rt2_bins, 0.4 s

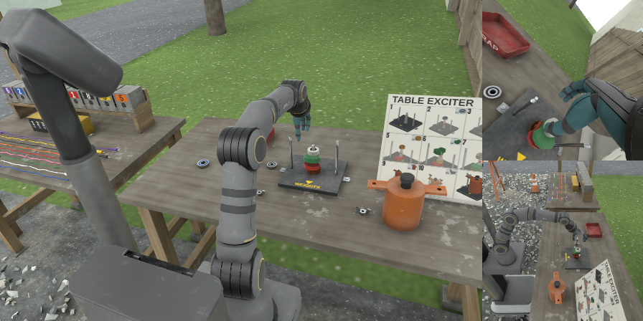R 607 13 986, 0 0 -100, 100 -4 0, 53, tips 13 6 104, 20 72 105, 6 72 105. Base. Camera -332 -270 1532, 73 41 -54, 41 -90 -13

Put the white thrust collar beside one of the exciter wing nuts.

0 126 113 95 128 128 133 89 128 128 128 128 128 128 128 128 128 128 128 128
